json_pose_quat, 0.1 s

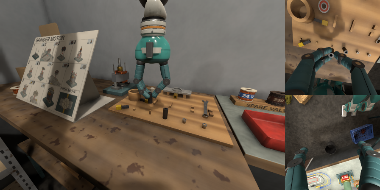R 304 -357 194, 0 0 -100, 0 100 0, 126, tips 0 -75 146, 12 74 147, -12 74 147. L 393 243 85, 1 0 -100, 49 -87 0, 3, tips 0 10 145, 12 -10 147, -12 -9 147. Base. Head 44 23. Camera 174 65 196, 66 65 -38, 70 -71 0
{"right": {"position": [0.304, -0.357, 0.194], "rotation": [0.002, -0.001, 1.000, 0.001], "gripper": 0.126, "thumb": [0.000, -0.075, 0.146], "index": [0.012, 0.074, 0.147], "middle": [-0.012, 0.074, 0.147]}, "left": {"position": [0.393, 0.243, 0.085], "rotation": [0.001, 0.967, 0.254, 0.004], "gripper": 0.003, "thumb": [0.000, 0.010, 0.145], "index": [0.012, -0.010, 0.147], "middle": [-0.012, -0.009, 0.147]}, "base": [0.000, 0.000, 0.000], "head": [0.775, 0.395]}

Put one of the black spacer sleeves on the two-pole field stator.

{"left": {"position": [0.398, 0.253, 0.133], "rotation": [0.001, 0.965, 0.262, 0.004], "gripper": 0.000, "thumb": [0.000, 0.004, 0.142], "index": [0.012, -0.005, 0.145], "middle": [-0.012, -0.003, 0.144]}}
